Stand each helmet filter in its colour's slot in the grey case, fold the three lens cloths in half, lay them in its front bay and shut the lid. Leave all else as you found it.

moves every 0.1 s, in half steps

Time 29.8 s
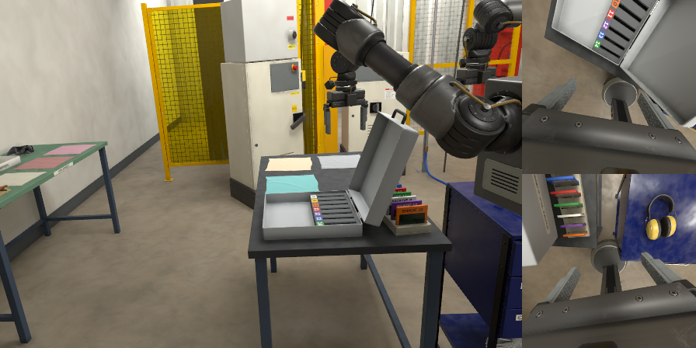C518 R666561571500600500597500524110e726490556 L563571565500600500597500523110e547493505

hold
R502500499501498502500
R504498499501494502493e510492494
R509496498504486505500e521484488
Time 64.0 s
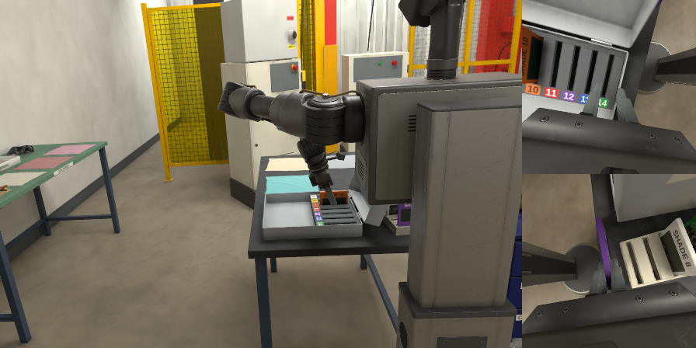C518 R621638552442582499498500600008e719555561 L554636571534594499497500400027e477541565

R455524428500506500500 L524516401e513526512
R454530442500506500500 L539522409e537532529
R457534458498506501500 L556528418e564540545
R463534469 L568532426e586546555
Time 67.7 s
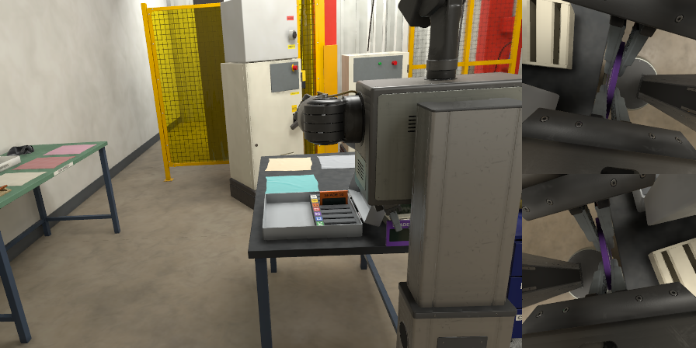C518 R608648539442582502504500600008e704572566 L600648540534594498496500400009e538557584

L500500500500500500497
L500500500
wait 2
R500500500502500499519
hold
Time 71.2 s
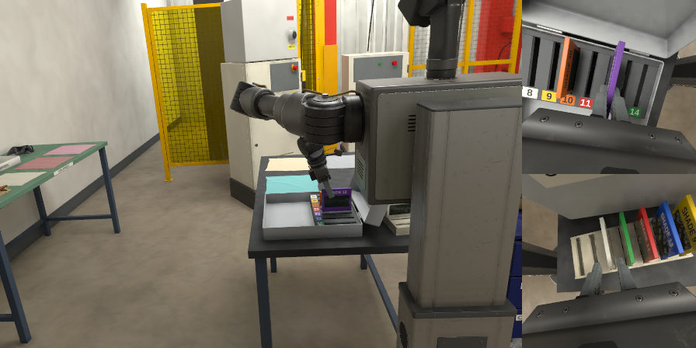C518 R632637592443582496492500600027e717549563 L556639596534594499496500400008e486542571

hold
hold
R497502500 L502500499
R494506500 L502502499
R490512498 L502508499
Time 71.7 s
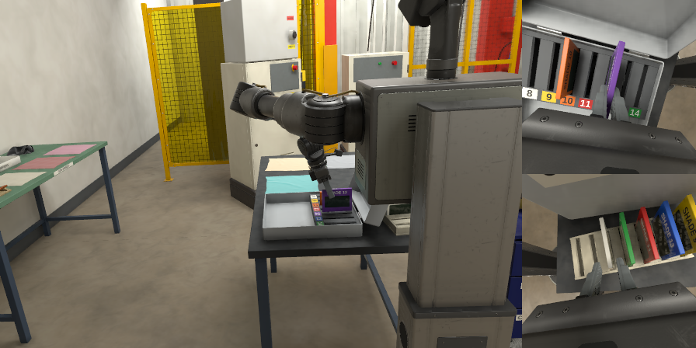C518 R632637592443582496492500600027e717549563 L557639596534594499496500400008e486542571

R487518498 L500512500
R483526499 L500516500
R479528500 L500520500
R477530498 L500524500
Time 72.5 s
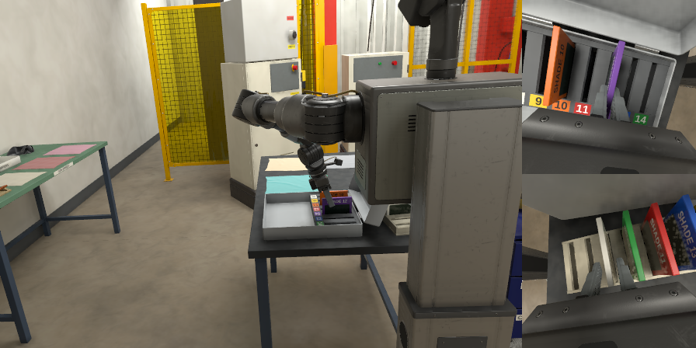C518 R624648591443582495492500600027e710557566 L557648596534594499496500400008e487548572

R493510498 L500514500
hold
hold
R500500500
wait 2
R500500500500500500495 L500500500500500500519
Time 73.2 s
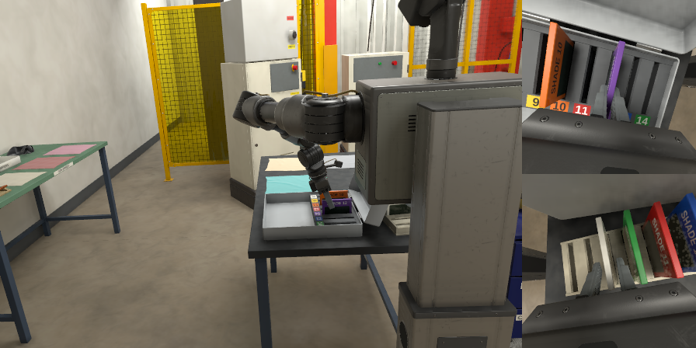C518 R624649591443582496492500600027e710559566 L556650597534594499496500400008e488550572

hold
hold
R500500500500500500495 L502500499
hold
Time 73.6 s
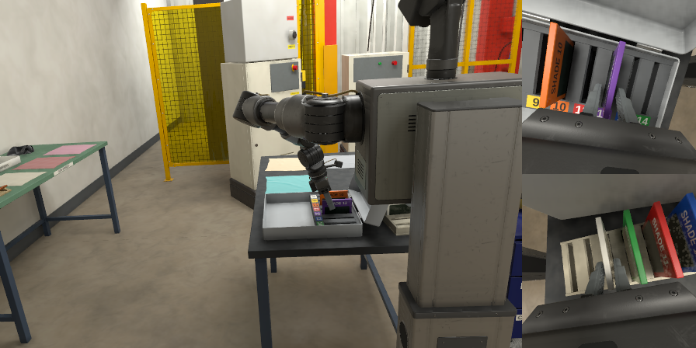C518 R624649591443582496492500600017e710559566 L557650597534594499496500400027e488550572

R500498500500500500495
L500500500
R500500500500500500496
hold
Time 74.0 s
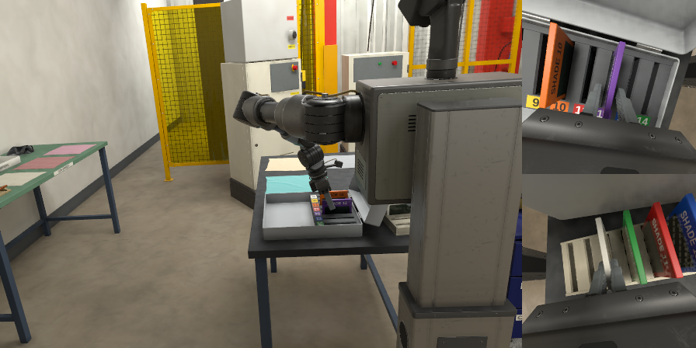C518 R624649591443582496492500600008e710558566 L557650597534594499496500400027e488550572

R500500500500500500497
hold
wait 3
R500496500 L499492498
R500492500 L497482500
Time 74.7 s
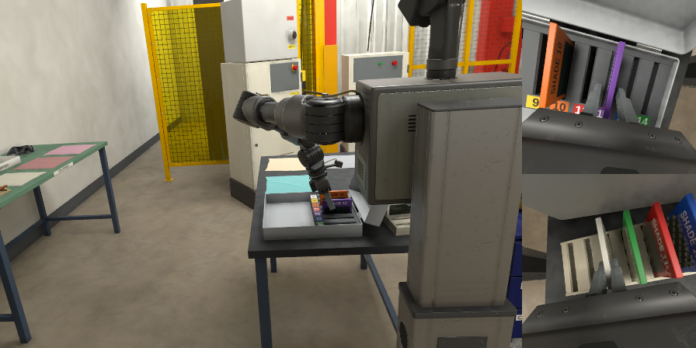C518 R624649591443582495492500600008e710558566 L557649596534594499496500400027e488549572

R500484500 L494466500e492472496
R499478498 L492456499e488464495
R499472498 L489450493e484460490
R502468499 L491452484
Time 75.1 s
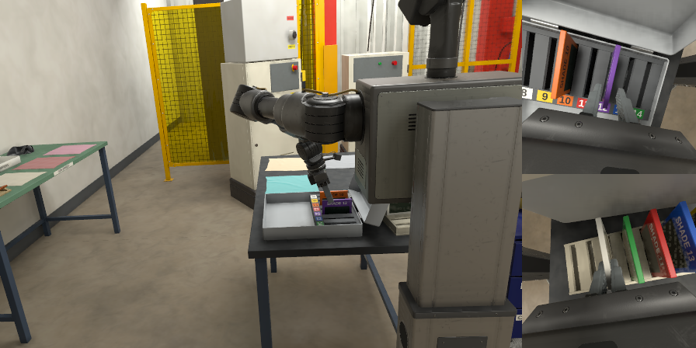C518 R624646591443582496492500600008e710556566 L555643596534594499496500400027e485543570

R500466500 L492462460
R500466497 L495476436
R500472482 L496490412
R499476464 L498498399
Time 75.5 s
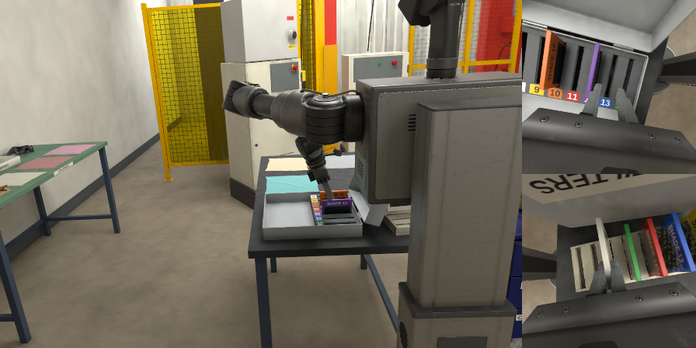C518 R624638590443582496492500600008e712552566 L554636585534594499496500400027e479540566

R499484440500502500500e522488486 L502504391e479504484
R499490419 L509508393
R501496402500504500500 L524514401
R499500396 L539520409
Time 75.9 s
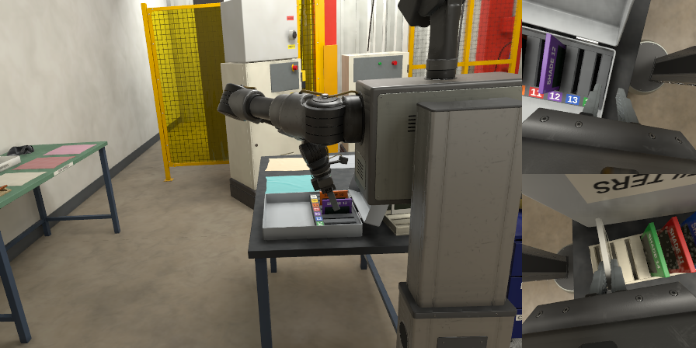C518 R624636575443582497494500600008e717551562 L556638563534594499496500400027e477543565

R494504395498504501500e520518486 L556528418
R487506398498504501500e502520496 L568532426
R478512406498506501500 L575530437
R467516412500506500500 L577526442
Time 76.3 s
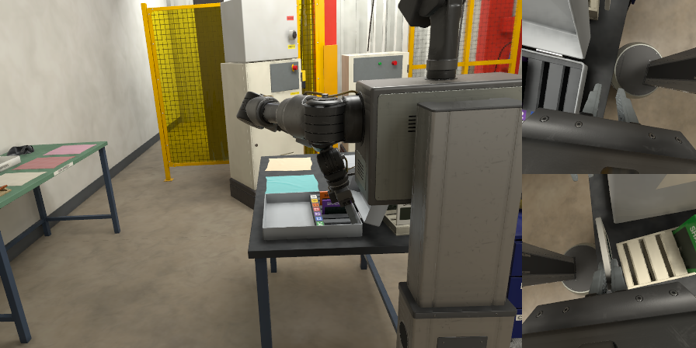C518 R621637555442582499498500600008e719556561 L568643548534594499496500400027e494552575

R461526426500506500500 L575518455
R458530441500506500500 L567512467
R458534457498506501500 L550508479e586504521
R460532468 L534504487e560498512
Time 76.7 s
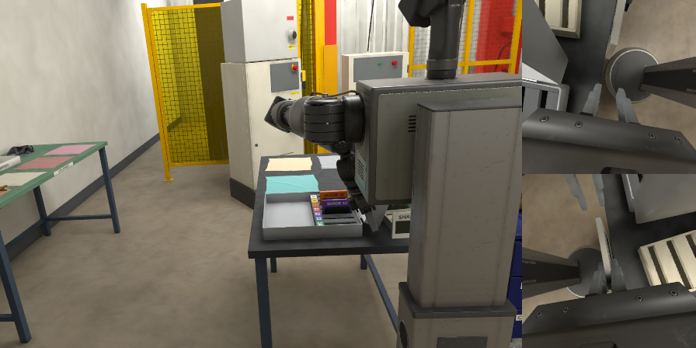C518 R613643542442582501502500600008e710567565 L582647541534594499496500400027e515557582

R469526479500502500500 L516500494
R478518487500502500500 L506500498
hold
hold
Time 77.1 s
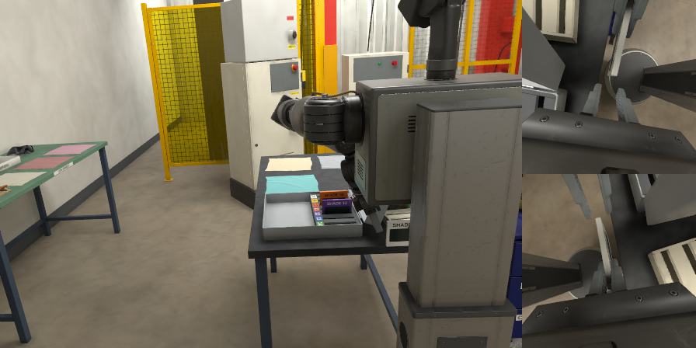C518 R608648539443582502504500600008e704573566 L584647540534594499496500400027e519557583

hold
hold
hold
L504500499
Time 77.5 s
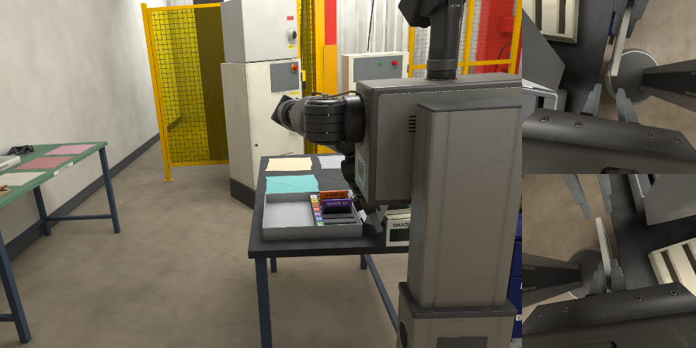C518 R609648539442582502504500600008e704573566 L584647540534594499496500400027e519557582

L512500498
L523502499
L534502500
L544502499
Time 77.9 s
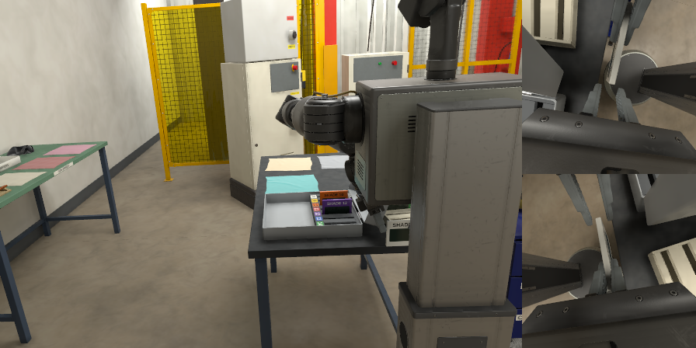C518 R609647539442582502504500600008e704573566 L588647540534594498496500400027e524557583

L548502498
L544502497
L539502496
L528502499
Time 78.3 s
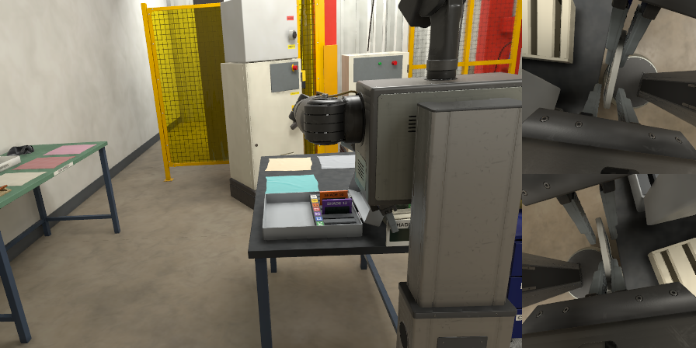C518 R609647539442582502504500600008e704573566 L597647540534594499496500400027e535557584

L518502500
L508500501
hold
L500500500
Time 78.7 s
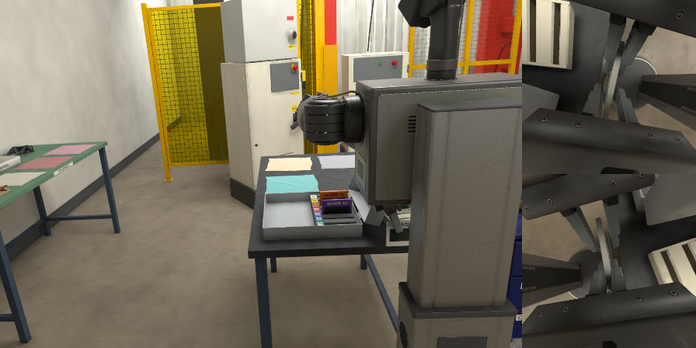C518 R609647539442582502503500600008e704573566 L600648540534594499496500400027e538557584

hold
hold
L500500500500500500495
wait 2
L500498500500500500495
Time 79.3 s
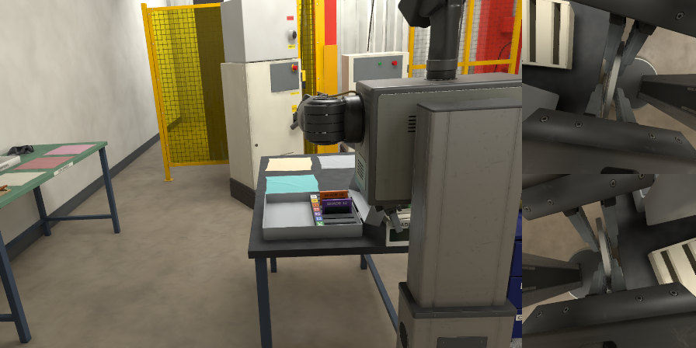C518 R609647539442582502504500600008e705573566 L600648540534594499496500400022e538557584

hold
L500500500500500500495
hold
L500500500500500500496
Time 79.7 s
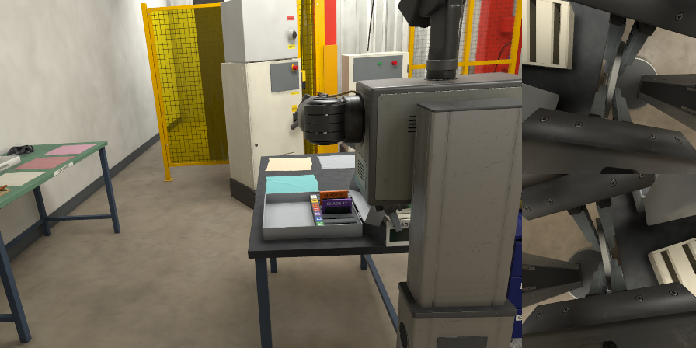C518 R609647539442582502504500600008e705573566 L600648540534594498496500400012e538557584

hold
L499500498500500500497
hold
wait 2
R500500500
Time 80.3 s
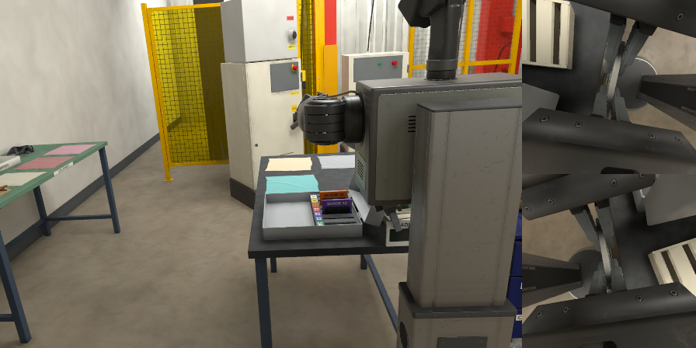C518 R608648539442582502503500600008e704573566 L600648540534594499496500400008e538557584

hold
hold
R500500500500502500519
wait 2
L500498500
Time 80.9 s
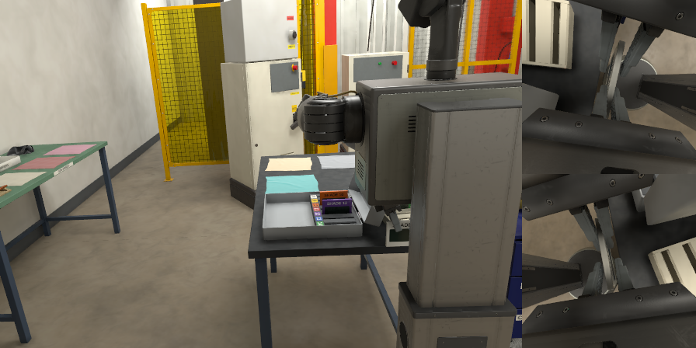C518 R608648539442582502504500600027e704573566 L600648539534594498496500400008e538557584

hold
hold
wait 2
R510494499 L487498500
R521490500 L469496503
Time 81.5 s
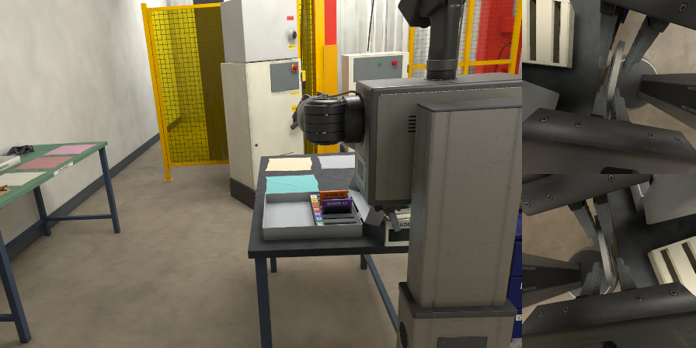C518 R610647539442582502504500600027e705573565 L598648540534594499496500400008e537557584

R540482500 L441494505
R552476503500498500500 L421492506e405492494
R563468512500494500500 L405488512
R566466528500492500500e572436465 L400484522
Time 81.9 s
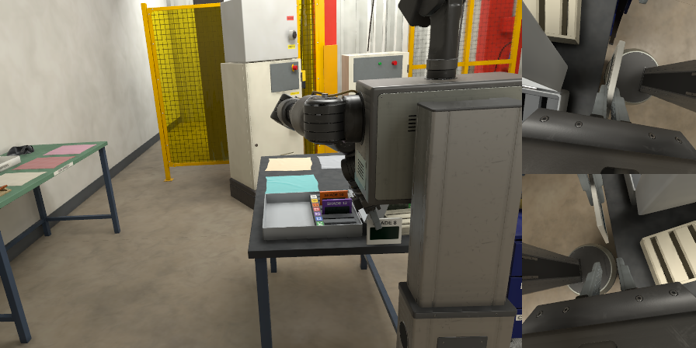C518 R621642541442582501502500600027e717567560 L582646542534594499496500400008e519555583

R564464545500488500500 L402478530
R557464561500486500500 L406472541
R543472576500488500500 L415462548
R530484585499492498500 L425450553
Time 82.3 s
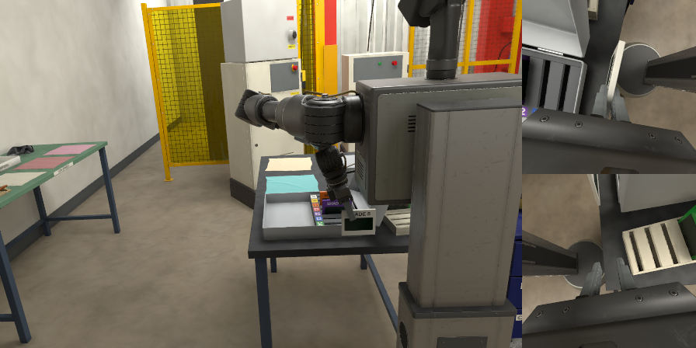C518 R631635554442582496494500600027e728554554 L564639550534594499496500400008e490549573

R515494595 L440440556
R505500601500498500500e478478521 L452434561
R498504606 L473436570e468432469
R497504608 L488442578e491442484
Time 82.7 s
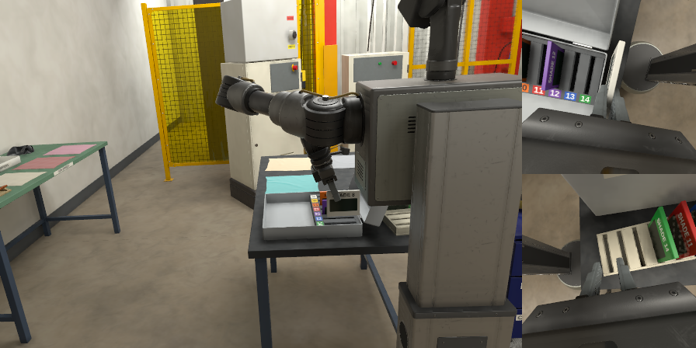C518 R632635574442582495492500600027e725550557 L555626563534594498496500400008e476536563

R497504605 L500460589e507460499
R500506602 L503478597e514480507
R499504598 L504490604e524492516
R499502588 L504496607e528496521
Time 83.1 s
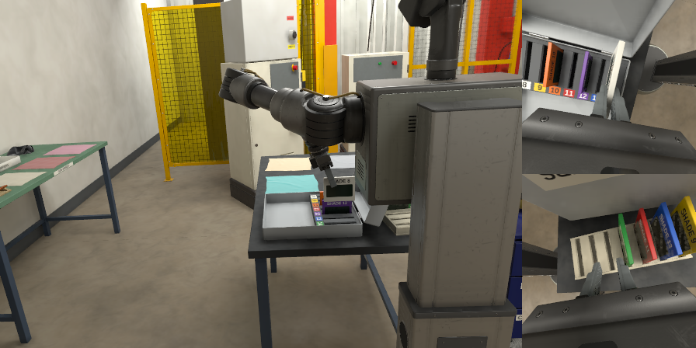C518 R632636595442582495492501600027e717549563 L556622583534594498496499400008e479530564

R497500568 L505500608e538496526
R498502544 L505500608
R500502521 L505498608
L505498608
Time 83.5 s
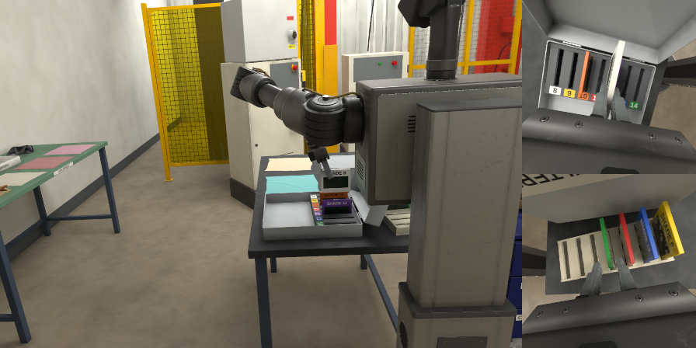C518 R631637603443582495492500600027e711549566 L557622605534594498496499400008e487530570

L505500608
L505500608
L506500605e575506533
L504502604e583508532
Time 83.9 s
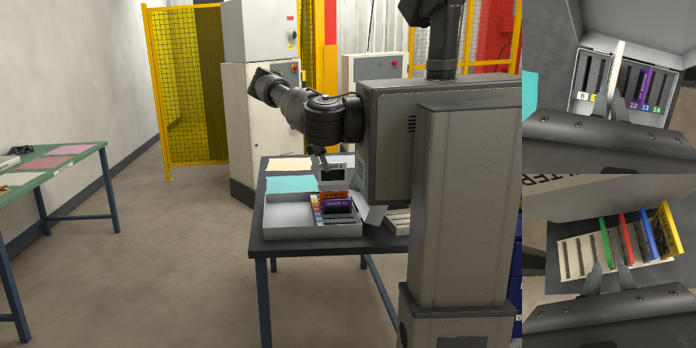C518 R631637603443582495492500600027e711549566 L558622627534594498496499400008e501532577

L504510591
L504524573
L502542546
L499554524
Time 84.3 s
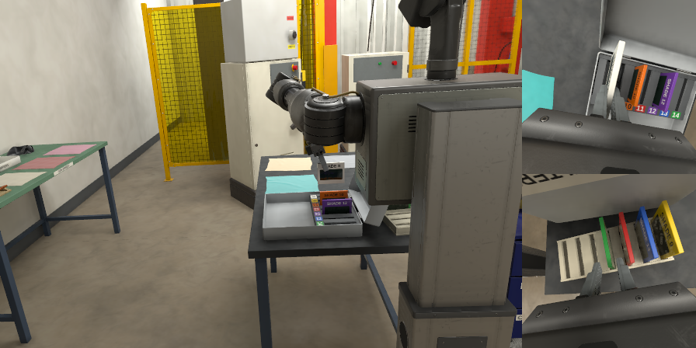C518 R632637603443582495492500600027e711549566 L558626639534594498496499400008e516538582

L498558507
R499498498 L497554500
L499540498
L500526500
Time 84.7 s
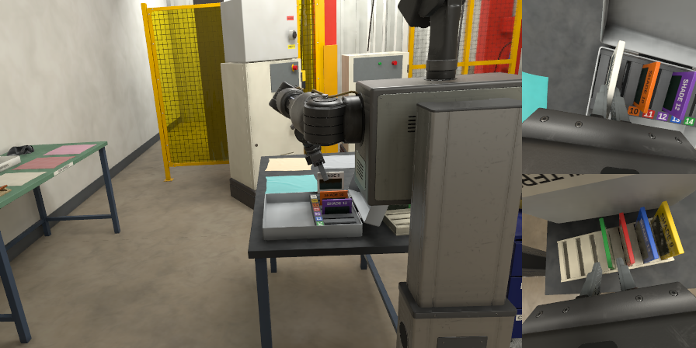C518 R631637603443582495492500600027e711549566 L558638640534594498496500400008e518546583

L502512499
hold
hold
hold
R497502500 L500500500
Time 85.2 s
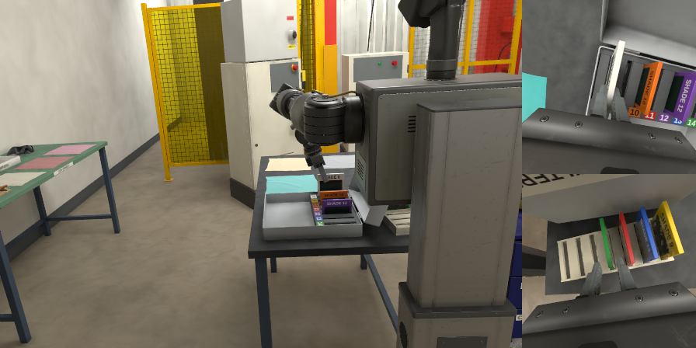C518 R631637603443582495492500600027e711549566 L558639640534594498496500400008e519547583

R494508500 L500504500
R492514499 L500508500
R487518498 L500512500
R482524497 L500516500
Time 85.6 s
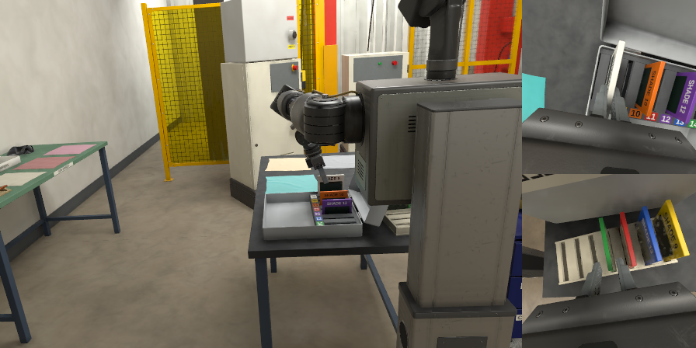C518 R629640603442582495492500600027e710551567 L558641640534594498496500400008e519548583

R480528498 L500520500
R479532500 L500524500
R479530497 L500526500
R480526498 L500526500
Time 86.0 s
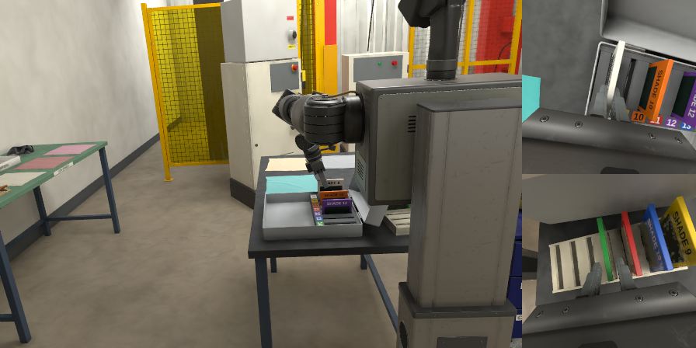C518 R625646602443582495492500600027e706556569 L558646640534594498496500400008e520552583

R485522497 L500526500
R489516499 L502520499
R492510499 L500514500
L500504500
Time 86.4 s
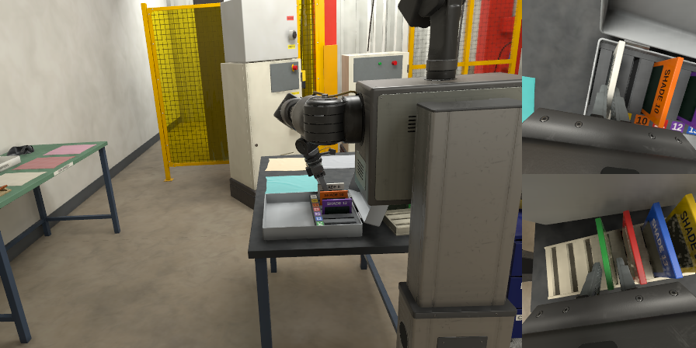C518 R623649602442582495492500600027e704558569 L558650640534594498496500400008e522556583

hold
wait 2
R500500500502500499495 L500500500500500500519
hold
R500500500500500500500
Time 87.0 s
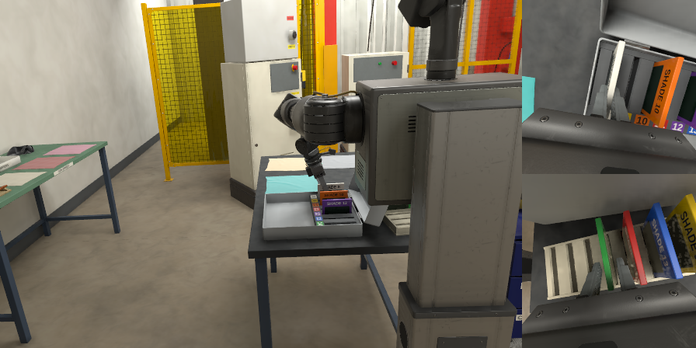C518 R623649602443582496492500600022e704558569 L558650640534594498496500400008e522556583

R502500499500500500495
hold
R500500500500500500495
hold
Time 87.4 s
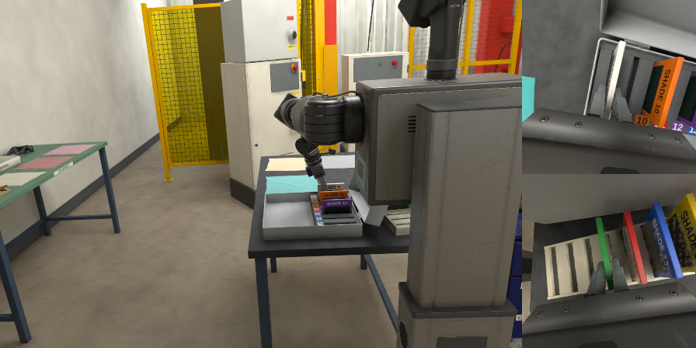C518 R623649602443582496492500600012e704558569 L558650640534594498496500400021e522556583

R500500500500500500496
hold
R500500500500500500497
hold
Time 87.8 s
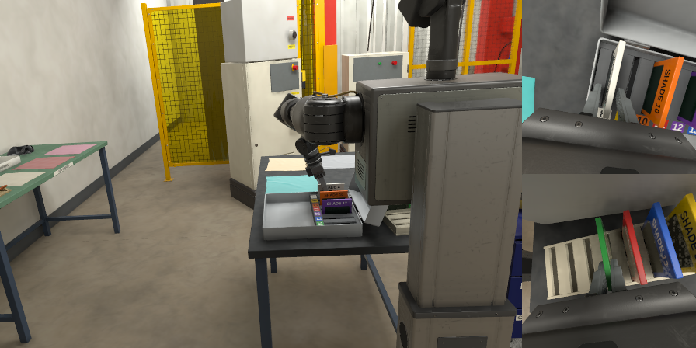C518 R623649602443582496492500600008e704559569 L558650640534594498496500400027e522556583

hold
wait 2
R500496500 L500492500
R500492500 L497482500
R502484499500500503500 L494466500
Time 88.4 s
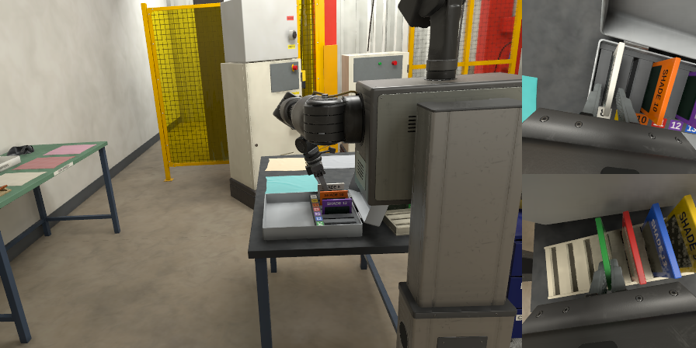C518 R623648602443582496492500600008e704558569 L558647641534594499496500400027e521555583

R502480499500500506500 L492456496
R502474499500500506500 L491450492
R503472500500500506500 L491452484
R506470500500500506500 L492462460e444456487
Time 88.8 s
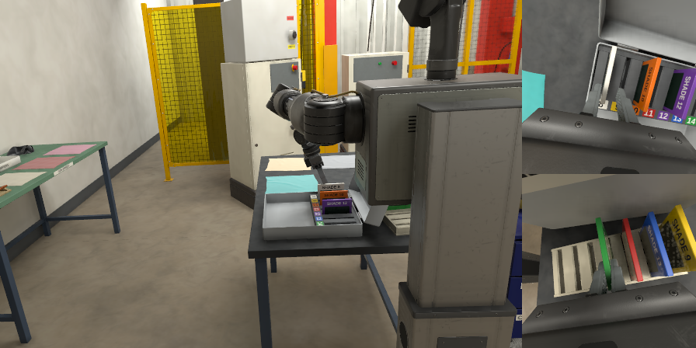C518 R624643602440580495492500600008e706556568 L556638638534594499496500400027e516547582

R507470499500500506500 L492476436e426460481
R510472497500500506500 L493486411e414468473
R512478490 L494494397e416478469
R516486473 L496500390
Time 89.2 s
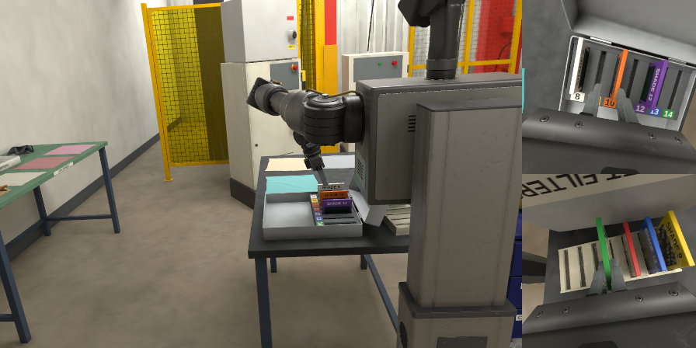C518 R626638601438578495492500600008e710554566 L555636620534594499496500400027e500540577

R512490453 L498500389
R507496428500502497500e534492481 L496500390
R499496409500502494500 L496500390e442496468
R495496399500502494500 L496500390e455496472
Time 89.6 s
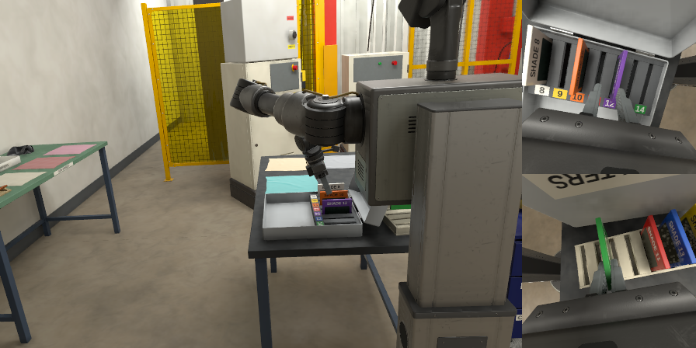C518 R627637586439580496494500600008e717552563 L554636598534594499496500400027e486540571

R496496396499502496500 L496500390e460498474
R494500395499502496500 L498502389e464502476
R493500399499502496500 L499502391
R485502399500502497500 L502504394
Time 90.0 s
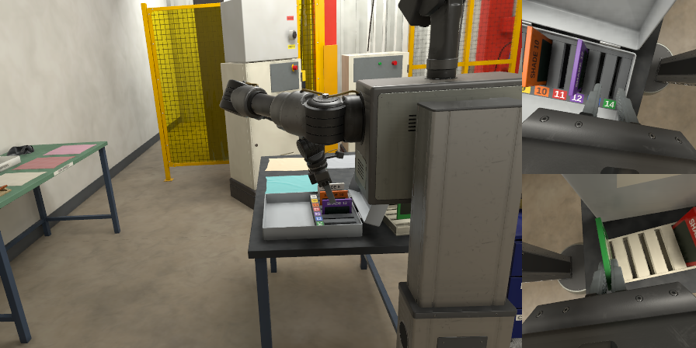C518 R625637565442582498495500600008e721553559 L554636576534594499496500400027e478540566

R478504403499504498500 L507508394
R468508409499506498500 L522514400
R461516420500506500500 L539522409e539528530
R456524435500506500500 L556528421
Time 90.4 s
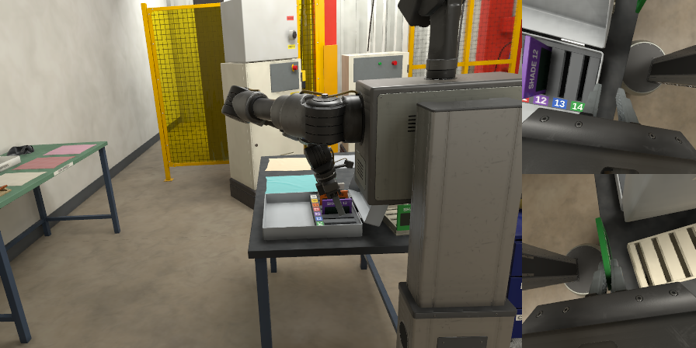C518 R619640548443582500500499600008e718560561 L559639557534594499496500400027e480544567

R456530448498506501500 L567532427
R458532462498504501500 L575530434
R461532470500504500500 L577526442
R470524481 L575518455
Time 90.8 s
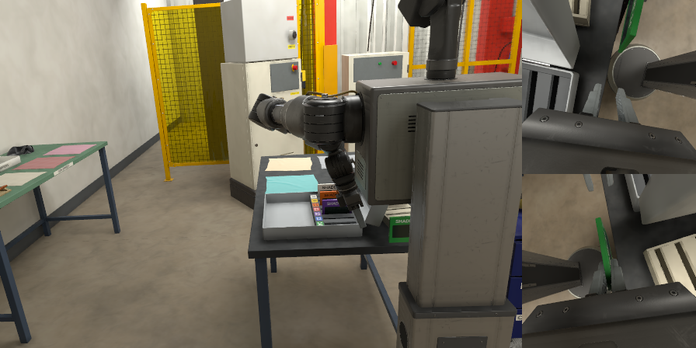C518 R610646540443582502503500600008e708571565 L574645544534594498496500400027e500554578

R481516487500502500500e474520506 L568512466
R490508495e487508503 L550508479
Re496502501 L535504486
hold
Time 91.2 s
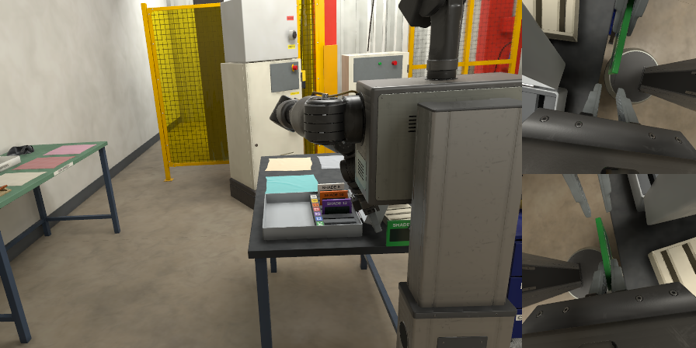C518 R609648539443582502504500600008e704573566 L584647540534594499496500400027e518557582

R499498498 L506500498
hold
hold
hold
L506500500
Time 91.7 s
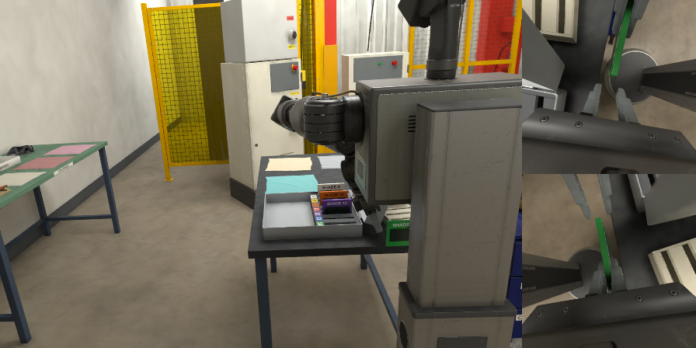C518 R608647539443582502504500600008e704573566 L584647540534594498496500400027e519557582

L513500500
L523500499
L533502498
L543502498
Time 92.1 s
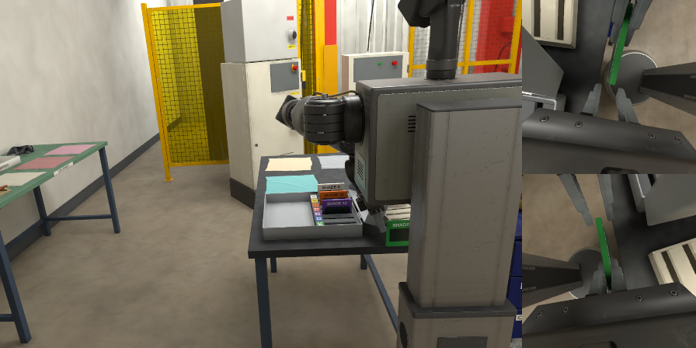C518 R608647539443582502504500600008e704573566 L588647540534594498496500400027e524557583

L547502497e565490505
L546502498e561492501
L538502499
L528502499
